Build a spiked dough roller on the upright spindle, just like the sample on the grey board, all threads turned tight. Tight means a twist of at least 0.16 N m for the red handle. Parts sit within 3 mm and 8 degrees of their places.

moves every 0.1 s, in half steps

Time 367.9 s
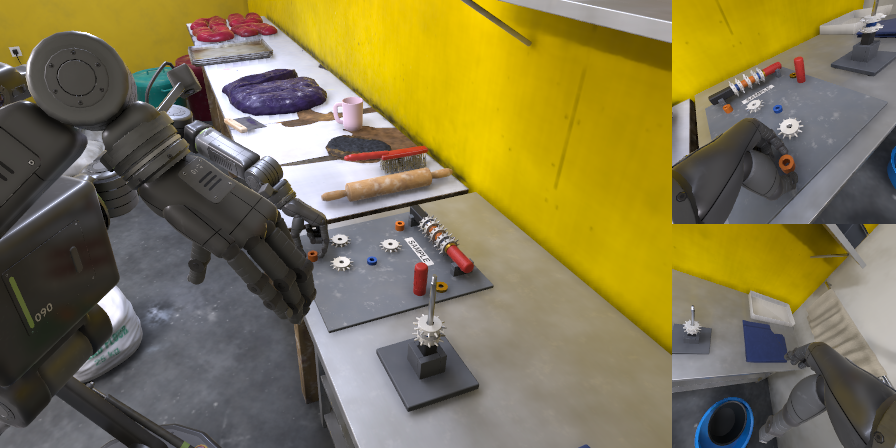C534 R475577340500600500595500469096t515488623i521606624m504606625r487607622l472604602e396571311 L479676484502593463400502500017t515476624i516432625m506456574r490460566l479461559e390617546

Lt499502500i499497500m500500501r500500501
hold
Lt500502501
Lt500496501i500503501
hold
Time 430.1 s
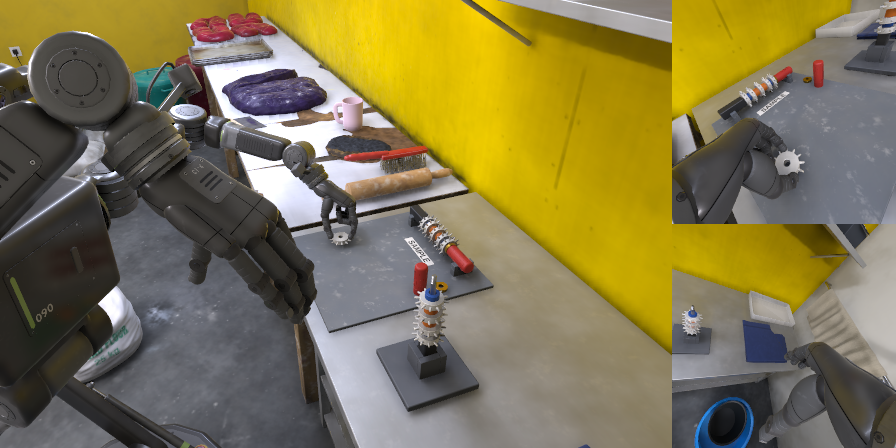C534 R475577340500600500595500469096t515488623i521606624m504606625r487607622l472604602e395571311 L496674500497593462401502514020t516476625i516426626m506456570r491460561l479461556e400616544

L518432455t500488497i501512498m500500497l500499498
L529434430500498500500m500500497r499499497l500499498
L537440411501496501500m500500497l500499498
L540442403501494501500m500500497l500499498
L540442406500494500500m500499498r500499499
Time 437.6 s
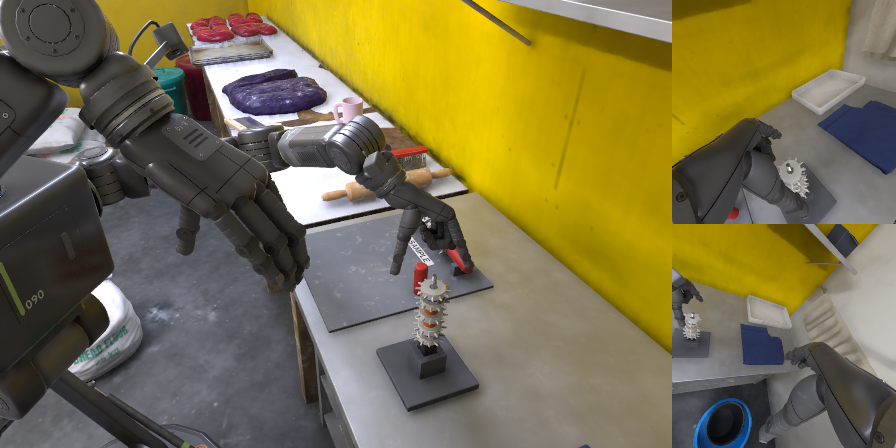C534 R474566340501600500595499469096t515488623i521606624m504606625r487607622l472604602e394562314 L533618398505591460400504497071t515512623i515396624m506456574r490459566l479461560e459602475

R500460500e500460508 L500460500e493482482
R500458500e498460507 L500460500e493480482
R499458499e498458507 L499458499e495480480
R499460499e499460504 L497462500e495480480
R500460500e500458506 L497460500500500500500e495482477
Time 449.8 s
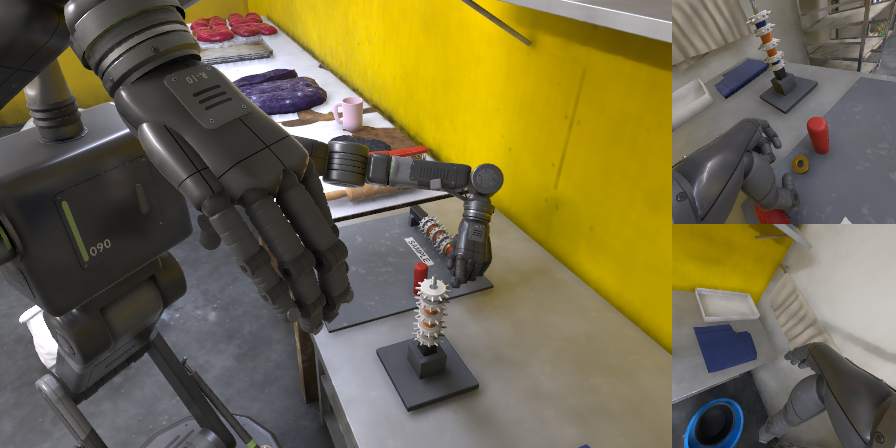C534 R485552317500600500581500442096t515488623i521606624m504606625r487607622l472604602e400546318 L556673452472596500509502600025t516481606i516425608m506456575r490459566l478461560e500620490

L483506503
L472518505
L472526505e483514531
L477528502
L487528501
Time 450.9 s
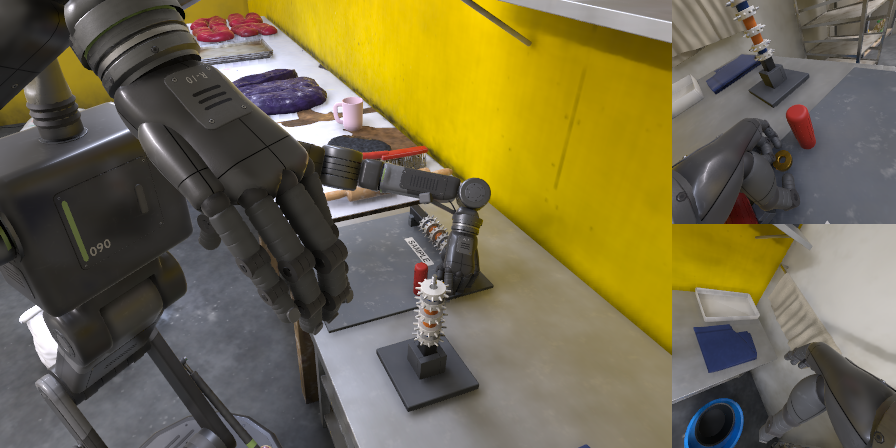C534 R485552317500600500581500442096t515488623i521606624m504606625r487607622l472604602e400546318 L551681453472596500509502600025t516481606i516425608m506456575r490459566l478461560e497624494

hold
Li501505500
Li501505500
Lt501498500i501505500
Lt501497500i501505500
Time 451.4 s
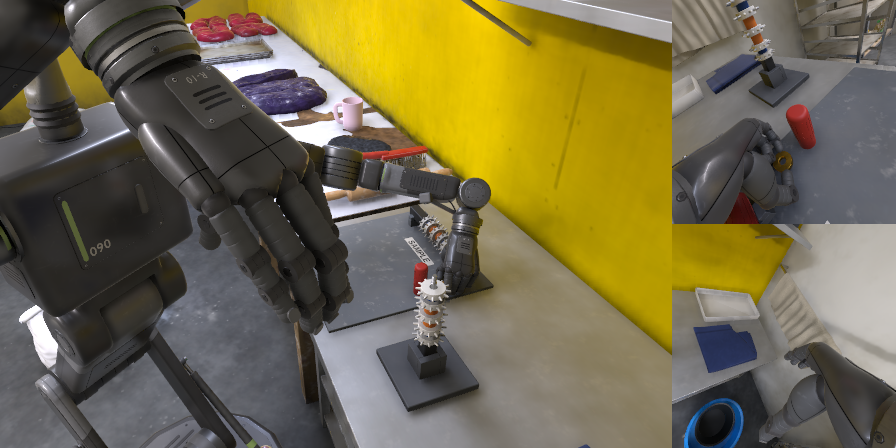C534 R485552317500600500581500442096t515488623i521606624m504606625r487607622l472604602e400546318 L551681453472596500509502600016t517476606i518434608m506456575r490459566l478461560e497624494

Lt500497500i500505500
Lt500501500i500501499
Lt500499499i500502498m500500498r500500498l501500499
Lt500497499i500503498m500500497r500500497l501500497
L496488499t500496499i500504499m500500497
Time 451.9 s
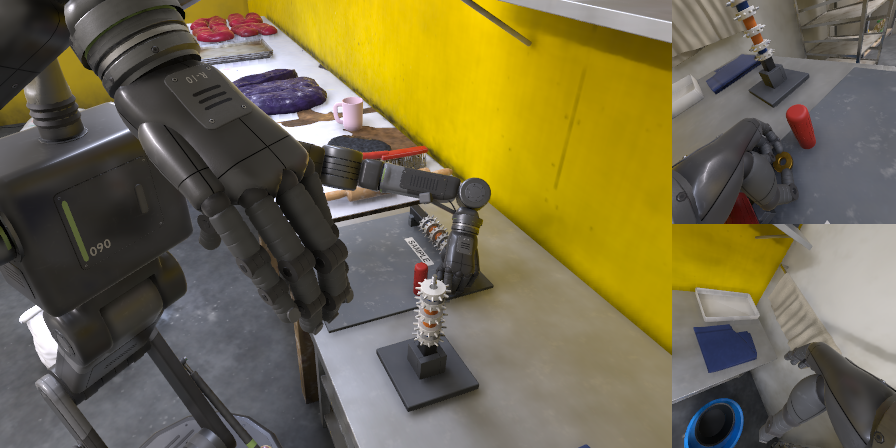C534 R485552317500600500581500442096t515488623i521606624m504606625r487607622l472604602e400546318 L551681453472596500509502600014t517475606i518436607m507456573r490459565l479461558e497624494

L496474499i501504499m500500497r500500497l500500497
L496452493m500500497r500500497
L493432482500498500500i501505498m500500497r500500497l500500498
L489422466500488500500m500500497r500500497l500499498
L487426455500474500500
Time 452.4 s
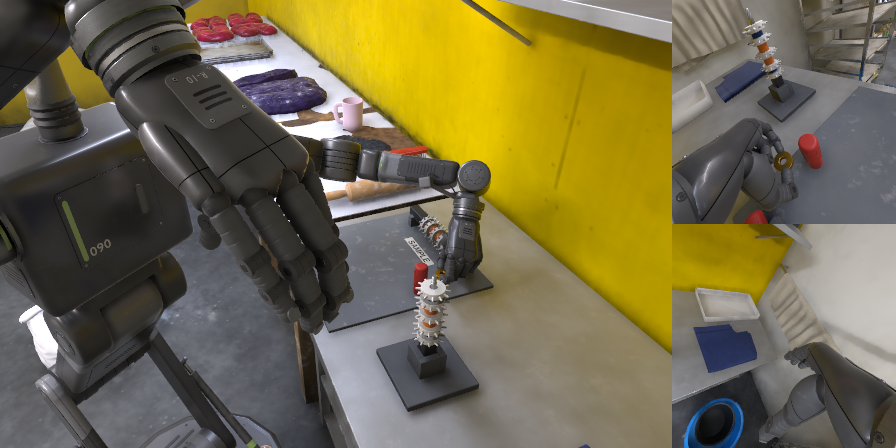C534 R485552317500600500581500442096t515488623i521606624m504606625r487607622l472604602e400546318 L550668449472596499504502600013t517474607i518435608m507456567r490460560l479460554e496622499

L485436450500464500500m500500497r500499498l500499498
L482438447500460500500
L482438447500460500500
L482438447499460499500r499499499l500499499
L484438446497458500500
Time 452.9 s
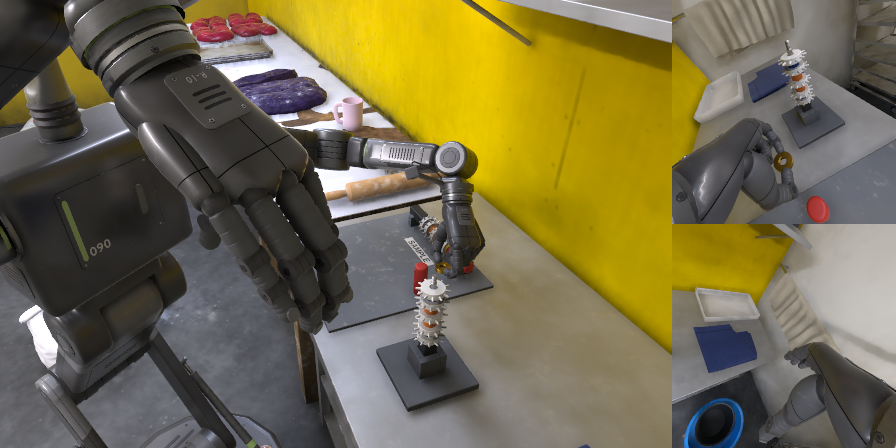C534 R485552317500600500581500442096t515488623i521606624m504606625r487607622l472604602e400546318 L547653436475596490470502596013t517474607i518435608m507456565r490458558l478459552e492619508

L482440447499458501500
L484438449500460500500e501476513
L484438446500460500500
L482438447500460500500
L482440447499458501500
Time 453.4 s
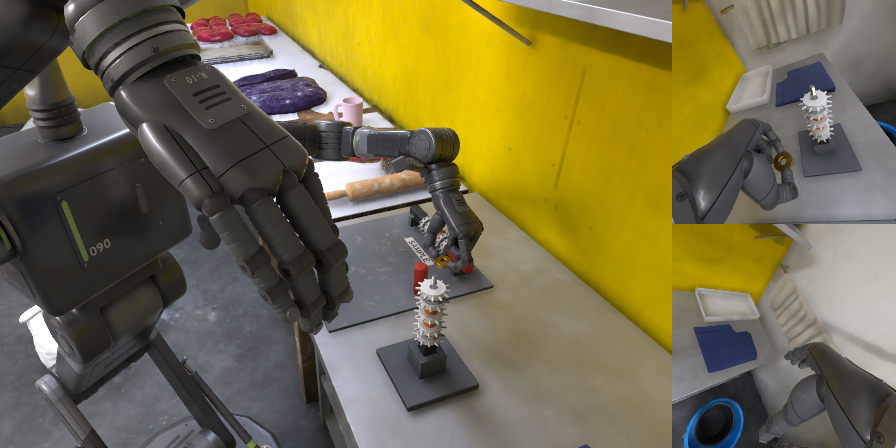C534 R485552317500600500581500442096t515488623i521606624m504606625r487607622l472604602e400546318 L543639422479596482440502580013t517474607i518435608m507456565r490458558l478459552e493614510

L484438446497458500500
L482440445499460499500
L481438446500460500500
L481438446500458500500
L484444452500466500500
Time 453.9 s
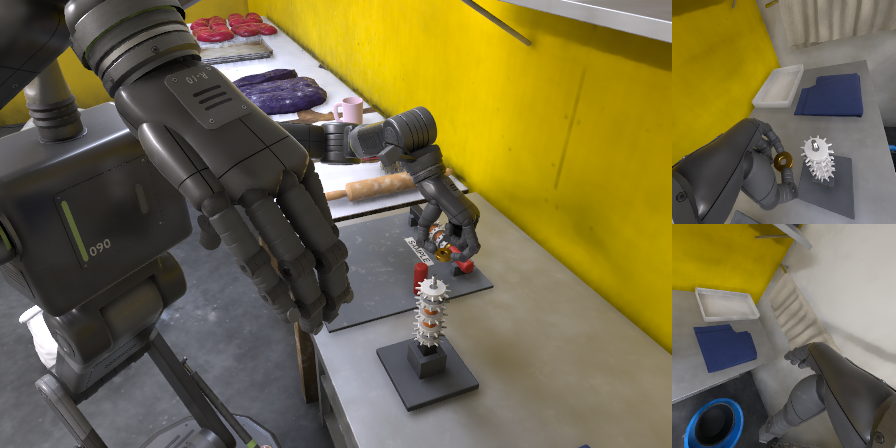C534 R485552317500600500581500442096t515488623i521606624m504606625r487607622l472604602e400546318 L540626410486596476418502557013t517474607i518435608m507456565r490458558l478459552e498613502

L486454460500482500500
L492470474
L495484489
L496492496
hold
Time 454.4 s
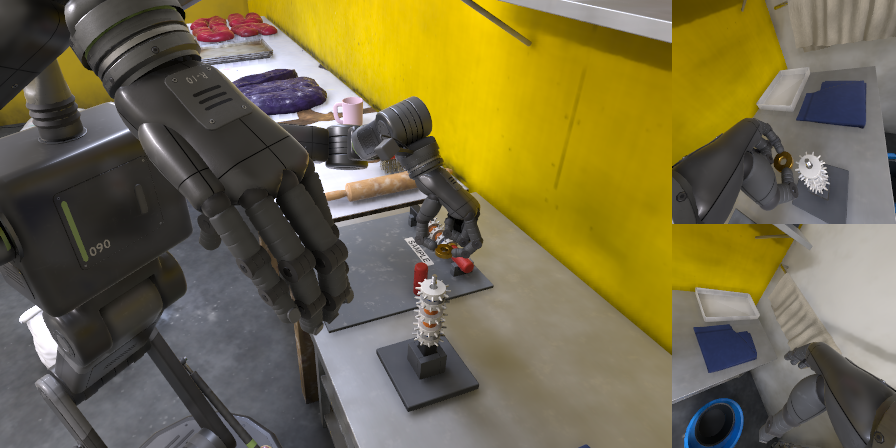C534 R485552317500600500581500442096t515488623i521606624m504606625r487607622l472604602e400546318 L539619404488596475414502550013t517474607i518435608m507456565r490458558l478459552e501612494

hold
hold
L485498481500500503500
L475500466500500506500
L472508463
L479518473
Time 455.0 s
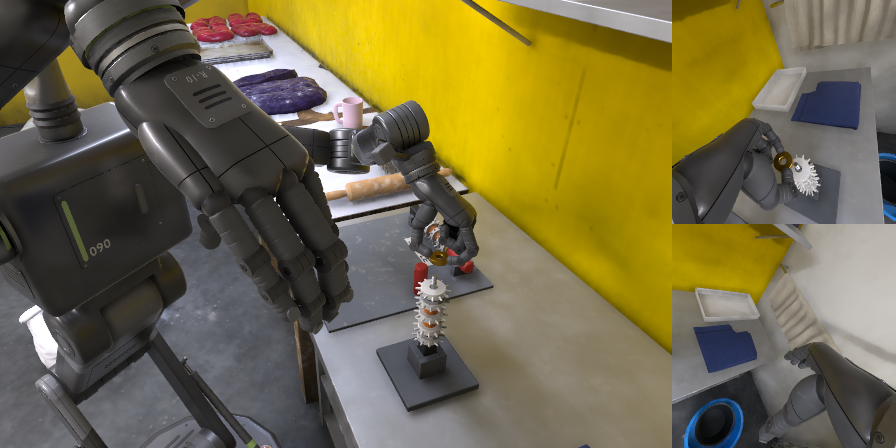C534 R485552317500600500581500442096t515488623i521606624m504606625r487607622l472604602e400546318 L535620399485596475414500550013t517474607i518435608m507456565r490458558l478459552e503613490

L486524486
L493528496
L497528500
L497528500
L497526500
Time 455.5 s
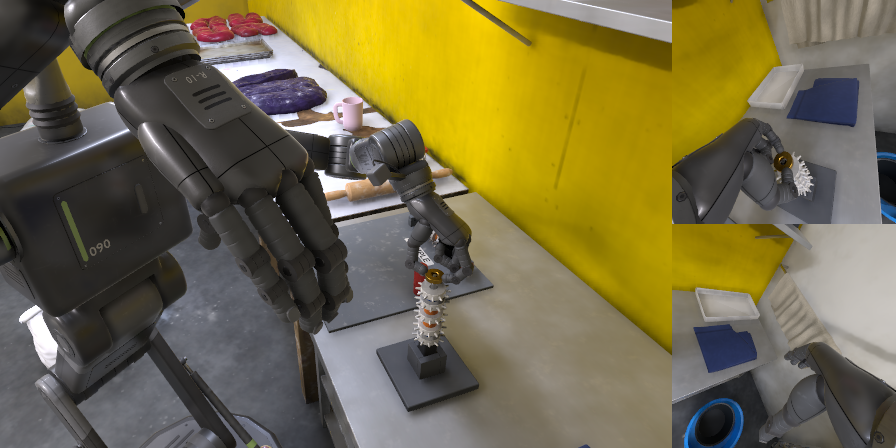C534 R485552317500600500581500442096t515488623i521606624m504606625r487607622l472604602e400546318 L534627397485596475414500551013t517474607i518435608m507456565r490458558l478459552e501616491

L497524500
L497516500
hold
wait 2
Lt499498500i500503501
Lt500504507i499495510m499502510
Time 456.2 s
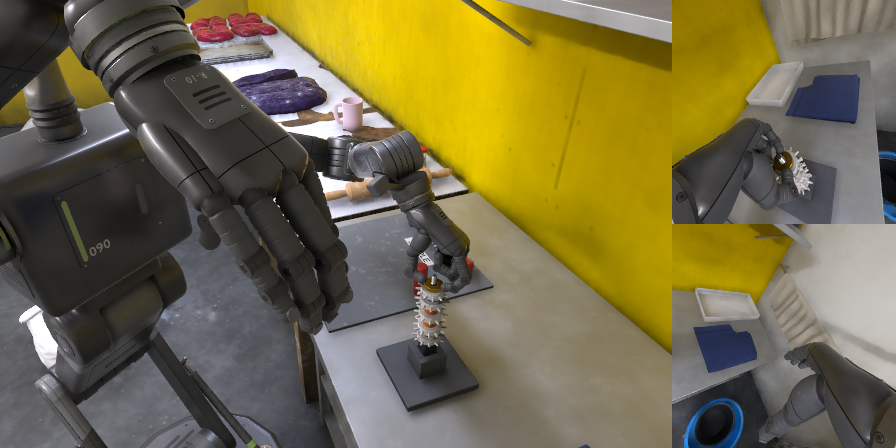C534 R485552317500600500581500442096t515488623i521606624m504606625r487607622l472604602e400546318 L534631398485596475414500550013t517474607i518435609m507456565r490458558l478459552e500618492

Lt499516516i501478517m498495535r500500502l501501501
Lt497527516i505464514m499461556r500501504l501501504
Lt498531508i504464507m497444546l500501503
Lt501521501i505481499m500446524r500501506l500501505
Lt500510499m500453512l500501504
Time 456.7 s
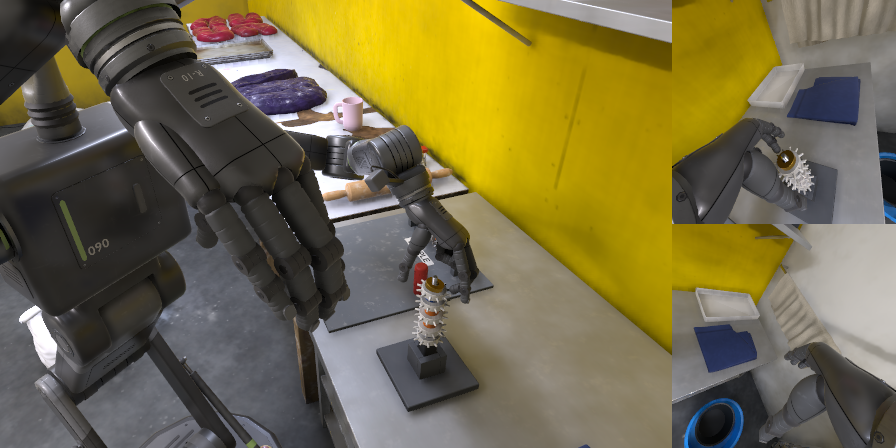C534 R484552317500600500581500442096t515488623i521606624m504606625r487607622l472604602e400546318 L534631398486596475414500550090t516508624i522397625m504410626r490459563l478460556e501618492

Lt500504499m502482499r500501503l501501503
Lt499502499m502495499r500500501
Ll500500501
hold
Lt500494501i500504501m500502500
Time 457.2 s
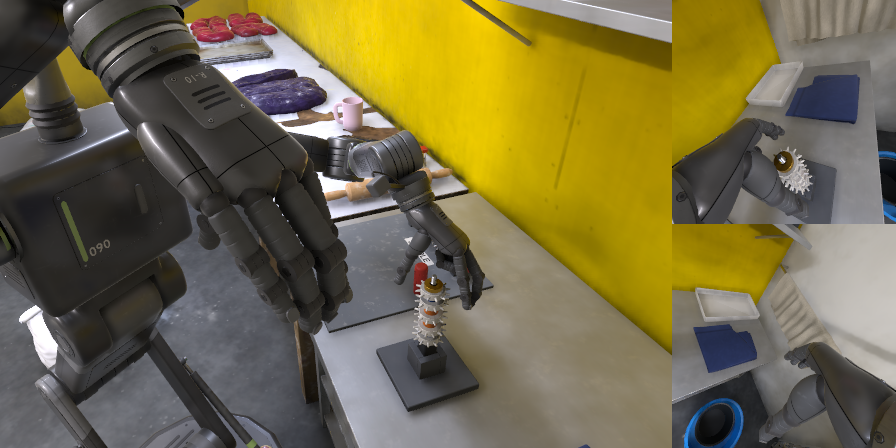C534 R485552317500600500581500442096t515488623i521606624m504606625r487607622l472604602e400546318 L534631398485596475414500550096t515512623i524394624m506393625r490460566l478461560e500618492

L503488506t500488501i500510501m500508500
L507478516t500484501i500514501m500512500
L515478538t500486500i500512500m500512500
L520492558500498500500t500487500i500511500m500512500
L516506565503492500500t500487500i500511500m500512500
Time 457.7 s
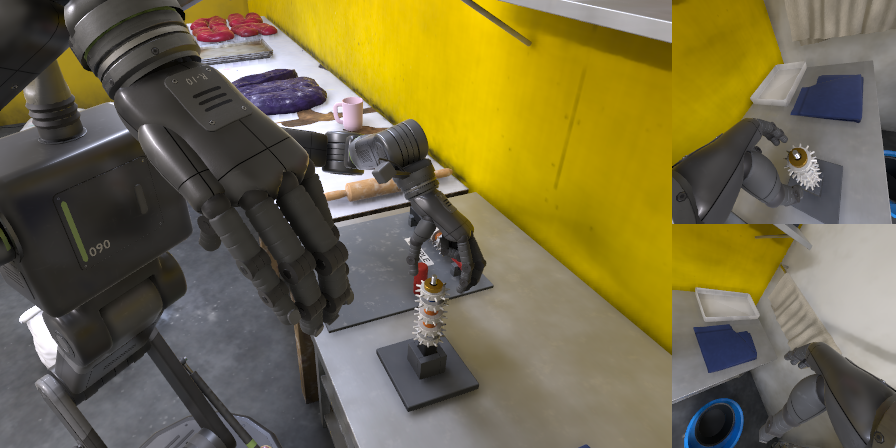C534 R485552317500600500581500442096t515488623i521606624m504606625r487607622l472604602e400546318 L536628402485596475414500550070t515494624i523411626m506407625r490460566l478461560e499615497

L506518558506482500500t500494500i500511500m500512500
L501522550507472499500t500496500i500504500m500511500
L496526545508466500500t500497500i500504500m500505500
L495524544510464502500t500501500i500501500m501500500
L495524544511462500500t500492499i500507499m500504499r500500499l501500499
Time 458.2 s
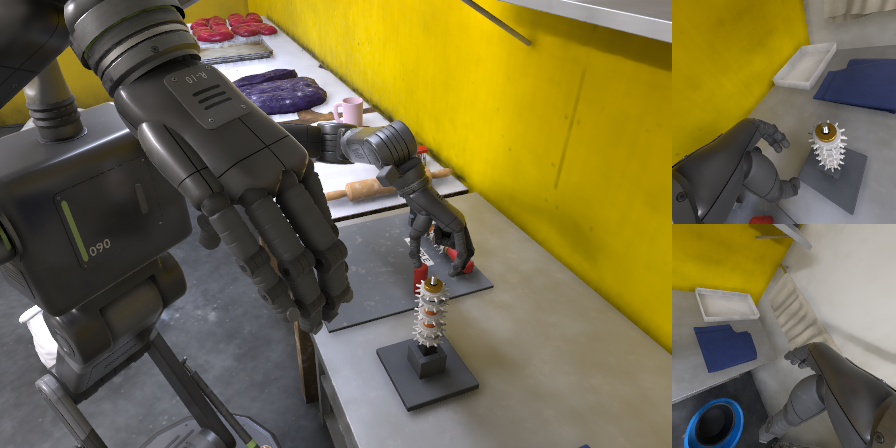C534 R485552317500600500581500442096t515488623i521606624m504606625r487607622l472604602e400546318 L538634416490597477405498532046t515483624i523423626m506422625r490460566l478461560e495614506

L495524544511462500500t500501500i500501500m500501500r500500501l501500500
L495524544511462500500t500492499i500504499m500505499r500500499l500500499
L495526544511462500500t500502500i500498500m500500501r500500501l500500501
L495526544511464500500e496496510
L497524542511464500500t500504501
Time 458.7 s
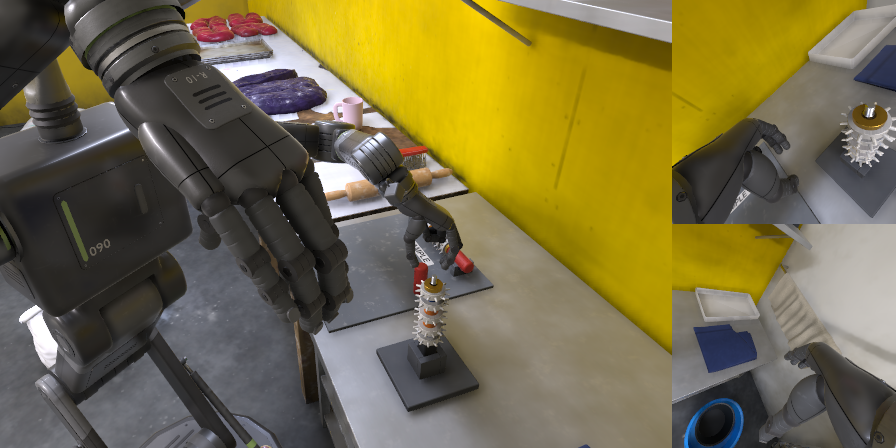C534 R485552317500600500581500442096t515488623i521606624m504606625r487607622l472604602e400546318 L538642429496599485400496496041t515481624i523425625m506424625r490460566l479461560e494614509

L497524542511462500500
L495524541511462500500
L495526544511462500500
L495524544510464502500
L495524544510464502500
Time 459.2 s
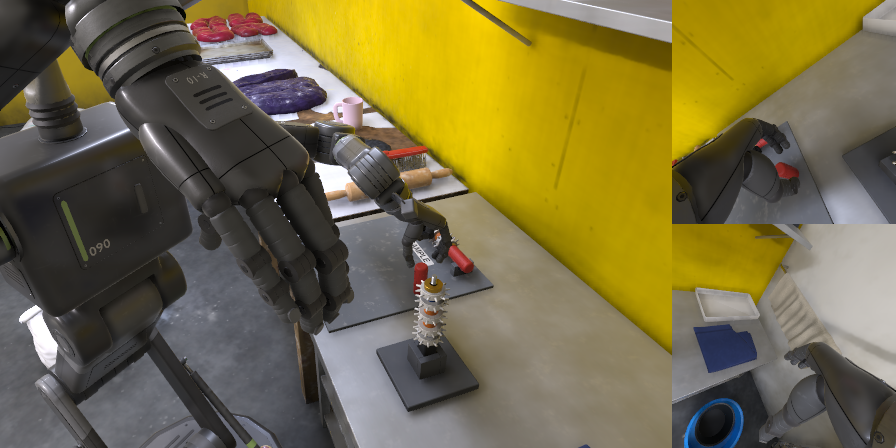C534 R485552317500600500581500442096t515488623i521606624m504606625r487607622l472604602e400546318 L538648440499600493407497464044t515483625i523424625m506424626r490460566l479461560e493615509

L495524544511464500500
L497526542511464500500
L497524540508474500500
L498520535
L497512525
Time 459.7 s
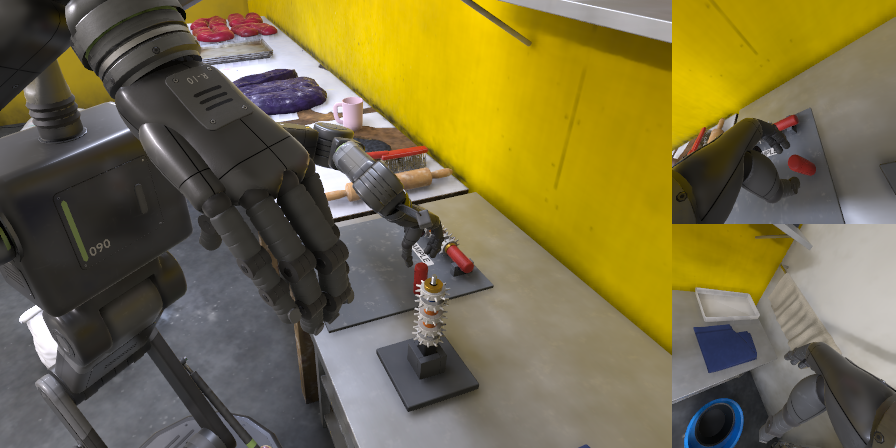C534 R485552317500600500581500442096t515488623i521606624m504606625r487607622l472604602e400546318 L538655451500600500418500443044t515483625i523424625m506424626r490460566l479461560e492617510

L496504513500500500500
hold
hold
L499496499
hold
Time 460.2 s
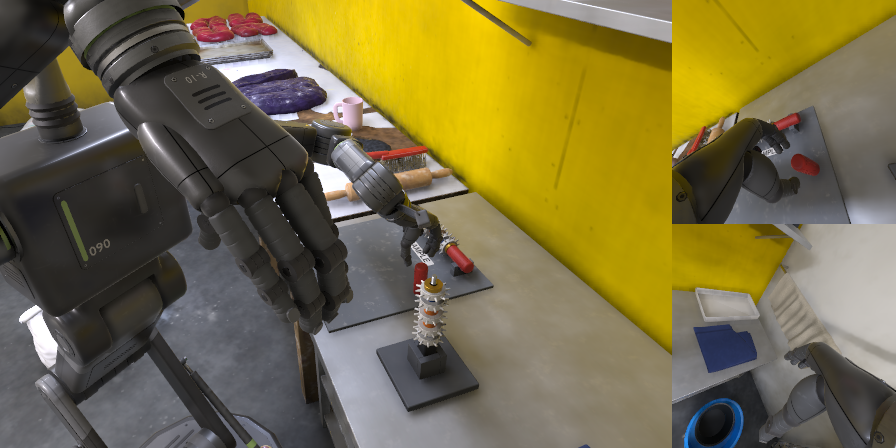C534 R485552317500600500581500442096t515488623i521606624m504606625r487607622l472604602e400546318 L538656452500600500418500443044t515483625i523424625m506424626r490460566l479461560e491616512

hold
L501512496
L506526492
L504536490
L502532493
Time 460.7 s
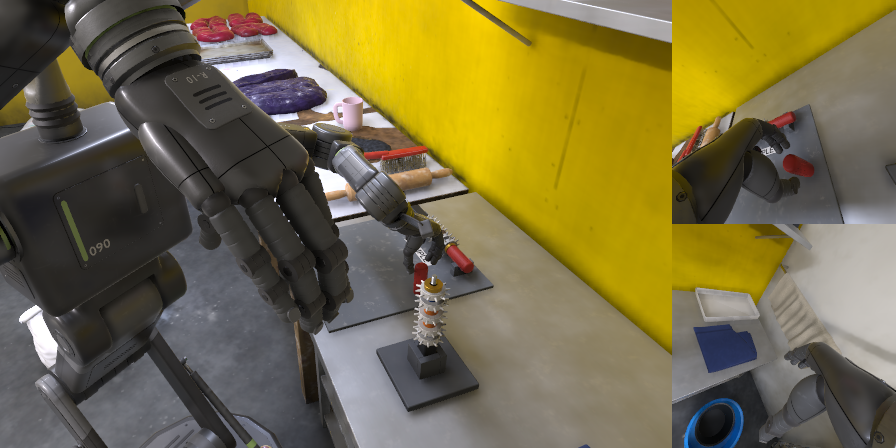C534 R485552317500600500581500442096t515488623i521606624m504606625r487607622l472604602e400546318 L539661451500600500418500443044t515483625i523424625m506424626r490460566l479461560e491618510

L500530497
L499524499
L497514500
hold
hold
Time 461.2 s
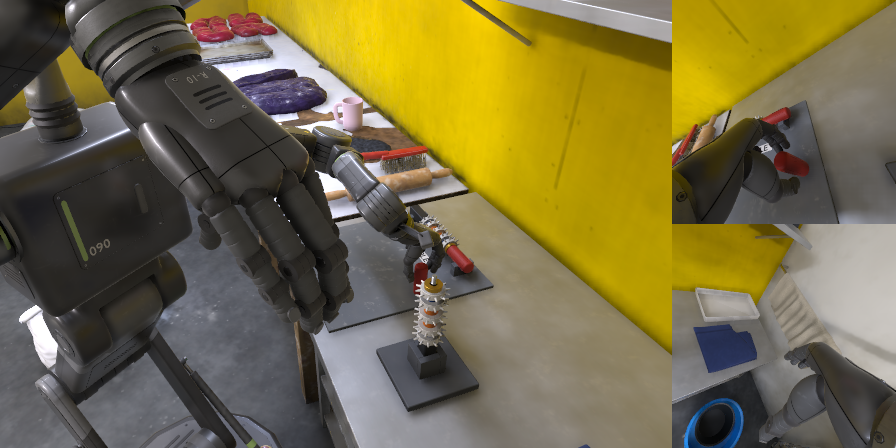C534 R485552317500600500581500442096t515488623i521606624m504606625r487607622l472604602e400546318 L539666451500600500418500443044t515483625i523424625m506424626r490460566l479461560e490620510

hold
Lt500494500i500504500m500506500
hold
Lt500494500i500504500m500506500
Lt500495500i500504500m500506500
Lt500496500i500504500m500506500
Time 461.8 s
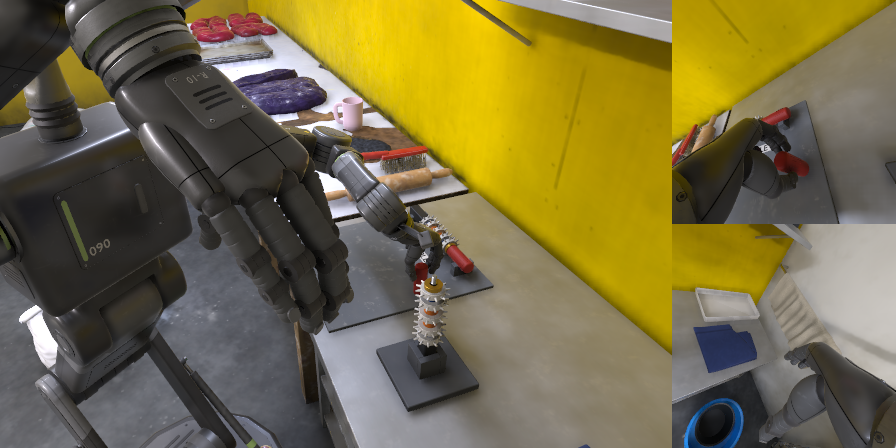C534 R485552317500600500581500442096t515488623i521606624m504606625r487607622l472604602e400546318 L539666451500600500418500443028t515475625i523430625m506433626r490460566l479461560e490620510

Lt500495500i500504500m500506500
Lt500495499i500504500m500506499
Lt500500499i500504500m500501499
Li500504500
Lt499500500i500504500
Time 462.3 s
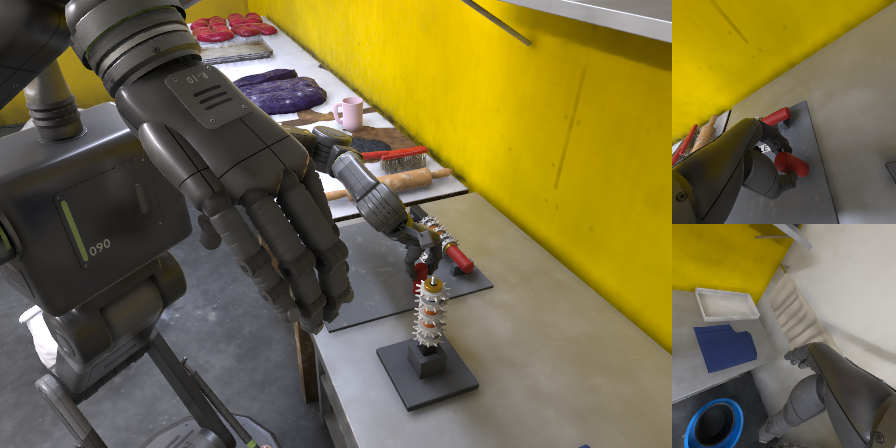C534 R485552317500600500581500442096t515488623i521606624m504606625r487607622l472604602e400546318 L539666451500600500418500443024t515475624i524436625m506435625r490460566l479461560e490620510

Lt500498500i500501500m500502500l500500499
Lt501491498i500502499m500504499r500500498l500500498
Lt501485496i499505498m500507497r500500497l501500497
Lr500500497
L497490500t501490498i499504499m499505498r500500497l501499497
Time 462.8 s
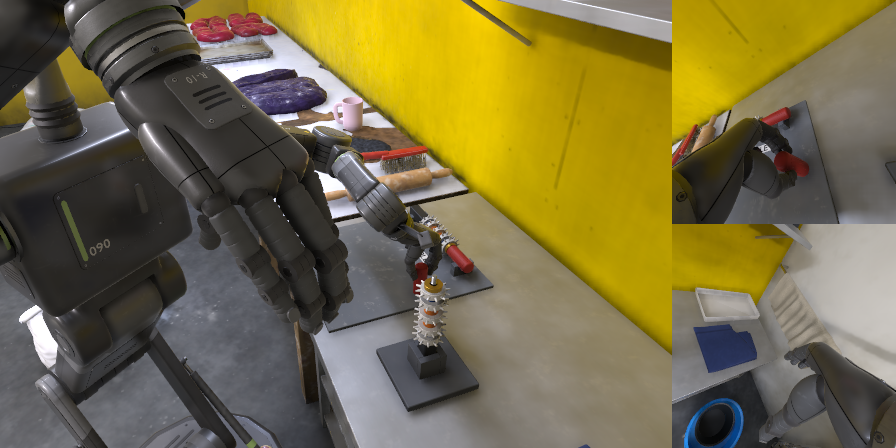C534 R485552317500600500581500442096t515488623i521606624m504606625r487607622l472604602e400546318 L539666451500600500418500443021t515472624i523436625m507437625r490460563l479461557e490620510

L497476500r500500497
L497456497r500500497l500500498e508482500
L496434493r500500497l500500498
L496424487500498500500i500505498l500500498
L493430479500494500500t500488497i499506498m500506498r500499497l500499498e522488473
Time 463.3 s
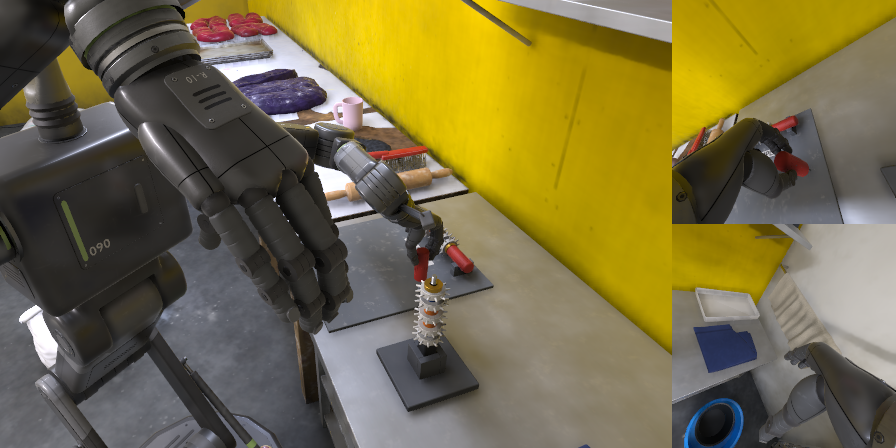C534 R485552317500600500581500442096t515488623i521606624m504606625r487607622l472604602e400546318 L539653449500600500419500442021t516472624i524436625m506437625r490460559l479460553e492617509

L491438470500490500500t501487496i499507498l500499498e533460471
L489446466500486500500t501486496m500507497r500499498e540426472
L491452470500482500500t501485496i499508498m500508497r500499499l500499499e539404474
L491458473500480500500r500499499l500499499e532406472
L492458474500478500500e527408465
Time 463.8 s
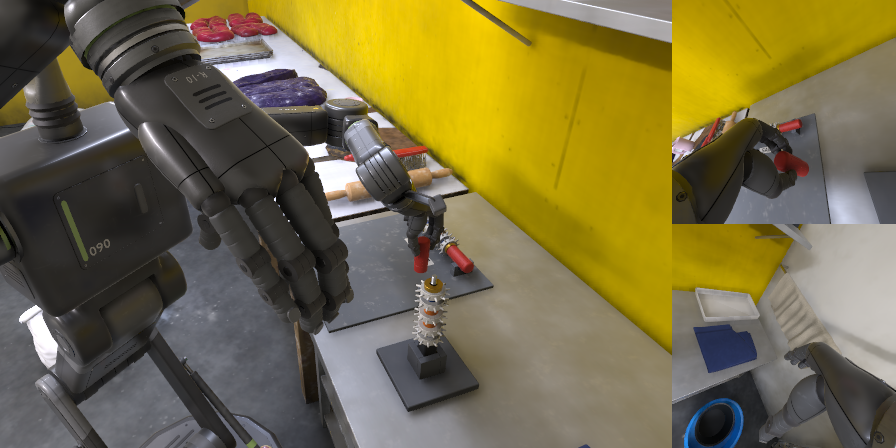C534 R485552317500600500581500442096t515488623i521606624m504606625r487607622l472604602e400546318 L537642442500600500427500431021t515472624i523436625m506437625r490458557l478458551e501600502

L489452469500474500500t501486496i499507498r499499499e525406457
Re501500501 L488440462500468500500t500490498i499505499m500505499e522398442
L487432455500464500500t500489497i499506498m500506498r500499499e517392428
L485428450500462500500e508394425
L487424449500460500500t501487497e500400422
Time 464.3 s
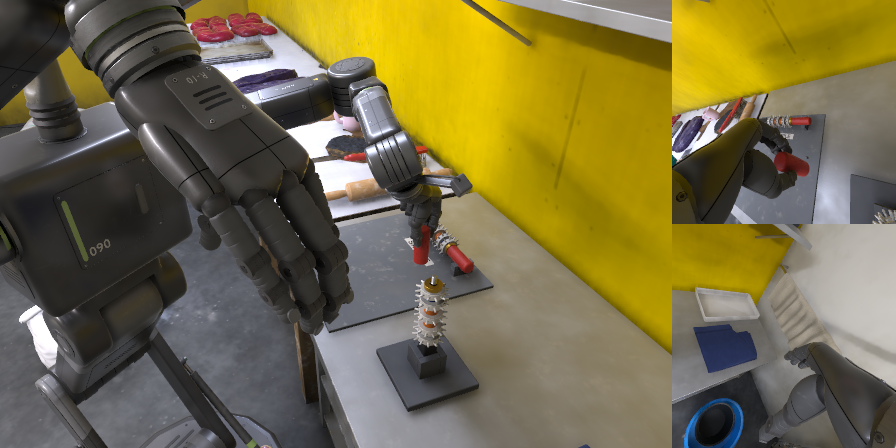C534 R485552317500600500581500442096t515488623i521606624m504606625r487607622l472604602e400546318 L535627431500600500450500413021t515473624i523437625m506437625r490457556l478458551e506576487

L485426450500460500500t501489498e491406419
L484428449500460500500t501487497e484412418
L482430445500460500500t501485496i499507498m500507497e477418416
L483434439500460500500e473428409
L480444433500460500500e468438403
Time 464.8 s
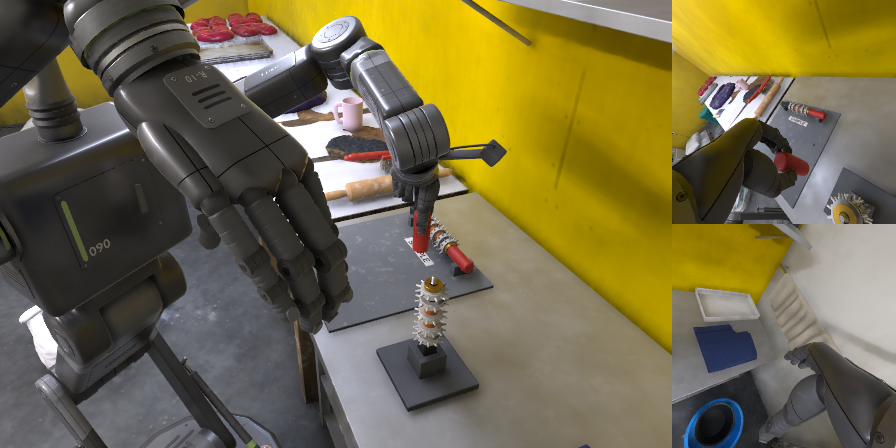C534 R485552317500600500581500442096t515488623i521606624m504606625r487607622l472604602e400546318 L531611418500600500483500401021t515472624i523437625m506437625r490457556l478458551e501554467

L478456429500462500500e465452398
L477466422500462500500e462464392
L479476423500470500500e463480399
L480488433e470494417
L484496452e480502442
